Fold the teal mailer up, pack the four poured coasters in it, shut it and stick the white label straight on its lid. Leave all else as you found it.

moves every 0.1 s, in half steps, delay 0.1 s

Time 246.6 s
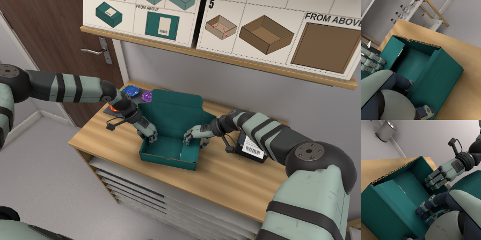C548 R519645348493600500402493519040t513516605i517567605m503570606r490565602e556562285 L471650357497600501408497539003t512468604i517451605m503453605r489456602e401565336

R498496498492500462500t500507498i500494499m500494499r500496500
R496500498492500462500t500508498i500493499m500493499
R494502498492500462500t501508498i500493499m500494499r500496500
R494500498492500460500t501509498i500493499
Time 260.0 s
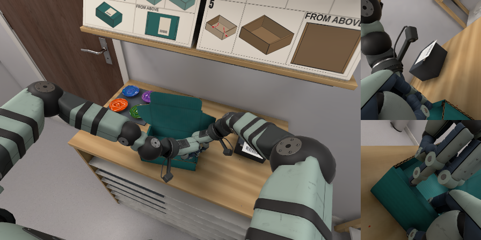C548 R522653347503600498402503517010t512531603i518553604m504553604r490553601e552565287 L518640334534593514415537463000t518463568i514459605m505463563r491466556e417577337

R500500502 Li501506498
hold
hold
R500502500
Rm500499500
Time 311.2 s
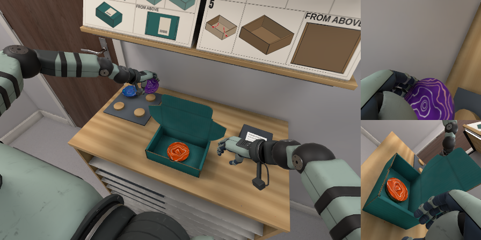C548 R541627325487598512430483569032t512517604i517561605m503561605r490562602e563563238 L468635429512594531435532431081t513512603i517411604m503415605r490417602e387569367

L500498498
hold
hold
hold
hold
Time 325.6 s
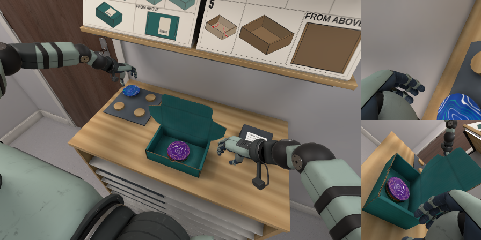C548 R541627325487599512430483569032t512517604i517561605m503561605r490562602e563563238 L441634439506599516434516427065t513502605i518427605m503421605r489428602e377566365

Lt500496500i500504500m500505500r500505500
L498498498500500500500t500496500i500504500m500505500r500505500
L498498498t500496500i500504500m500505500r500505500
Lt500496500i500505500m500505500r500505500
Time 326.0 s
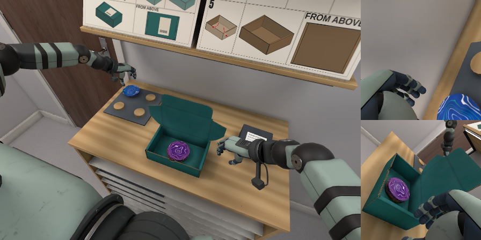C548 R540627325487599512430483569032t512517604i517561605m503561605r490562602e563563239 L441634439506598516433516427056t513497605i518431605m503427605r490434602e376566365

Lt500496500i500505500m500505500r500505500
Lt500496500i500505500m500505500r500505500
L500500498t500496500i500505500m500505500r500505500
Lt500496500i500505500m500505500r500505500
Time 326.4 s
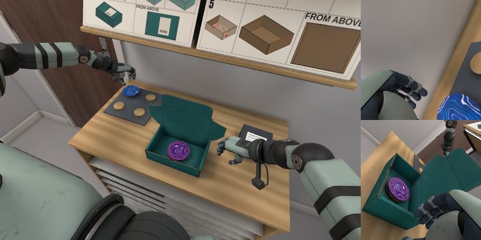C548 R540627325487599512430483569032t512517604i517561605m503561605r490562602e563563239 L441634439506598516433516427045t513493605i518437606m503433605r490440602e376566365

Lt500496500i500506500m500505500r500505500
Lt500495500i500506500m500505500r500505500
Lt500495500i500506500m500505500r500505500
Lt500495500i500506500m500505500r500505500
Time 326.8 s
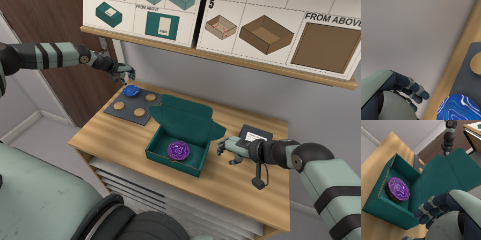C548 R540627325487599512430483569032t512517604i517561605m503561605r490562602e563563239 L441634439506598516433516427034t513488605i518444606m504439605r490446602e376566365

Lt500494500i500506500m500505500r500505500
Li500504500m500502500r500503500
L496496498t500501500i500488500m500494500r500487500
L490492500t500506500i500483500m500489500
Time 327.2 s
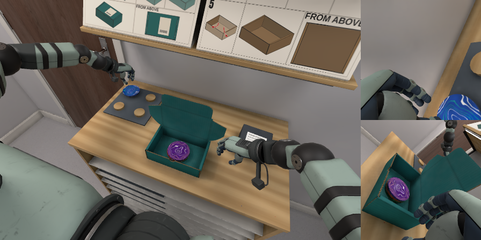C548 R540627325487598512430483569032t512517604i517561605m503561605r490562602e563563239 L441634439506598516433516427026t513483605i518447606m504442605r489448602e376566365

L490492500t500510500i500482500m500487500r500482500
Lt500511500i500486500m500488500r500487500
Lt500512500i500488500m500489500r500485500
Lt500512500i500488500m500489500r500486500
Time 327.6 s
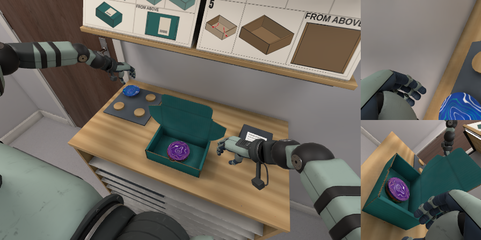C548 R540627325487598512430483569032t512517604i517561605m503561605r490562602e563563239 L440633440506598516433516427059t513496605i518425606m503425605r489425603e376565365

Lt500512500i500488500m500488500r500487499
Lt500511499i500491499m500488500r500490500
L498498498t500511497i500490497m500488498r500489498
Lt500511495i500490495m500489496r500488497
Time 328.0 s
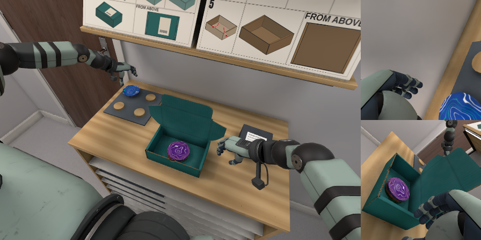C548 R540627325487599512430483569032t512517604i517561605m503561605r490562602e563563239 L440633440506598516433516427081t513508604i518414605m503412605r489413602e376565365

Lt500512494i500488493m500489494r500489495
Lt499509495i500491495r500492495
Lt500505497r500495497
hold
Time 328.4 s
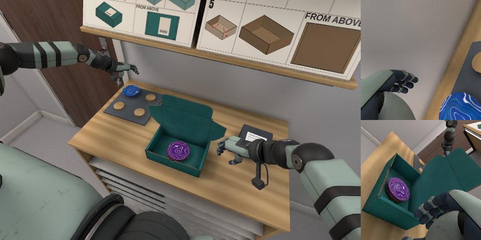C548 R540627325487599512430483569032t512517604i517561605m503561605r490562602e563563239 L440633440506598516433516427081t513520598i518402599m503402600r489401597e376565365

Lm500499500
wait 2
L502528500492500502500t500498501i500502501m500502501r500503502
L504558502482500507500i500501500m500501500r500504502
L506572504480500509500t500495502i500503501m500501500
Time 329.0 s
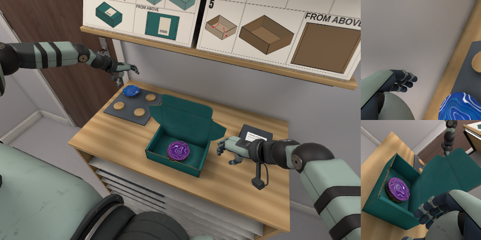C548 R540627325487599512430483569032t512517604i517561605m503561605r490562602e563563239 L440638440505599512433512427081t513519598i518402599m503401600r489401597e381568366

L506566504482500507500t500498501i500502502m500502502
L504554500488500505500i499500500m500500501
L500540498494500502500t500498501i500501501m500501501
L498532496t500501500m500501500
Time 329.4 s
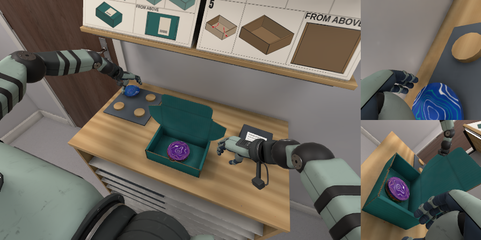C548 R541627325487599512430483569032t512517604i517561605m503561605r490562602e563563238 L442651441500600501433500426081t513517600i517404600m503403601r489404598e391575367

L496526498t500499500i500503501m500502500r500503502
L498516498t500497501i500504502m500503501r501500500
Lr500504502
Lr500504503
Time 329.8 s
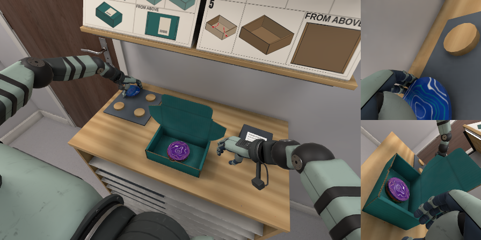C548 R540627325487598512430483569032t512517604i517561605m503561605r490562602e563563239 L442655440500600500433500426081t513517600i518405601m503405601r490405599e393578367

Lr500505503
R498498500 Li500503502
L496496498
L496486498t500496502i500504502m500501501r500502500
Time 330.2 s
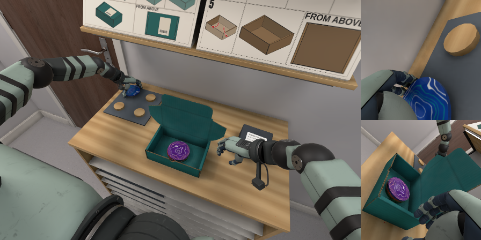C548 R540627325487598512430483569032t512517604i517561605m503561605r490562602e563562239 L442655440500600500433500426081t513515600i517406602m503406602r490410602e393578367

L496488498t500496501i500504501m500502501
L498492496t500497501i500503501m500502501r500502500
Li500502501m500502501
hold
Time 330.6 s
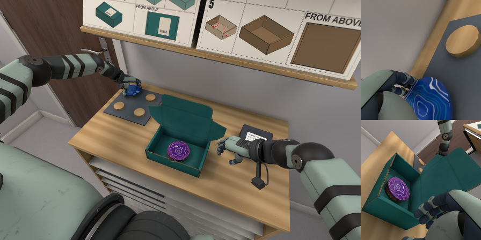C548 R540627325487599512430483569032t512517604i517561605m503561605r490562602e563563239 L441653440500600500433500426081t513511602i517410603m503407603r490412602e392576367

Lt500499501
Li500502501m500501501r500501500
Lt500498501
Lt500497501i500503501m500502501r500502500
